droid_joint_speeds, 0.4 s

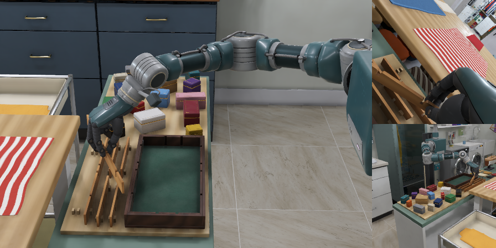R joints 78 41 -76 87 62 -56 26, 676 -103 918, 9 3 -100, 92 39 9, 0, tips 15 39 124, 24 54 126, 6 54 126, -10 41 57, -21 38 54. Torso joints 631. Base. Camera 442 1108 1647, 3 -88 -47, -100 -3 1

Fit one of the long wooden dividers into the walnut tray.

[-0.19, 0.36, 0.23, 0.23, 1.32, -0.09, -2.04, 0.99, 0.000, 0.000, 0.000, 0.000, 0.000, 0.000, 0.000, 0.000, 0.000, 0.000, 0.000, 0.000, 0.000, 0.000, 0.000, 0.000, 0.000, 0.000, 0.000]
